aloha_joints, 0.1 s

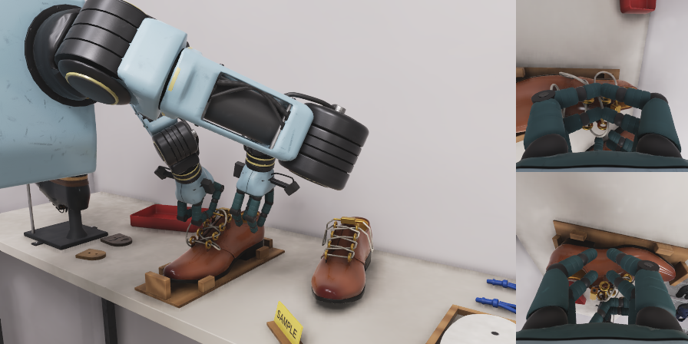R joints 55 43 -68 104 -111 74 45, 480 -100 118, 12 30 -95, -97 -15 -17, 12, tips 19 -14 131, 19 14 131, -19 14 131, -19 -14 131. L joints 102 -2 -125 103 63 -77 -58, 455 9 123, 57 23 -79, 80 6 59, 0, tips 19 4 110, 19 -6 111, -19 -5 111, -19 5 110. Torso joints 771. Base. Camera -231 -683 396, 77 61 -18, 62 -79 -2
[1.780, -0.034, -2.188, 1.803, 1.095, -1.353, -1.012, 0.00, 0.019, 0.004, 0.110, 0.019, -0.006, 0.111, -0.019, -0.005, 0.111, -0.019, 0.005, 0.110, 0.965, 0.745, -1.185, 1.813, -1.932, 1.300, 0.783, 0.10, 0.019, -0.014, 0.131, 0.019, 0.014, 0.131, -0.019, 0.014, 0.131, -0.019, -0.014, 0.131, 0.771, 0.000, 0.000, 0.000]

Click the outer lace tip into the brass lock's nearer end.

[1.764, -0.065, -2.184, 1.767, 1.104, -1.369, -1.004, 0.00, 0.019, -0.006, 0.102, 0.019, 0.008, 0.098, -0.019, 0.009, 0.099, -0.019, -0.009, 0.098, 0.937, 0.763, -1.168, 1.802, -1.896, 1.242, 0.717, 0.10, 0.019, -0.014, 0.132, 0.019, 0.014, 0.131, -0.019, 0.014, 0.131, -0.019, -0.014, 0.131, 0.771, 0.000, 0.000, 0.000]
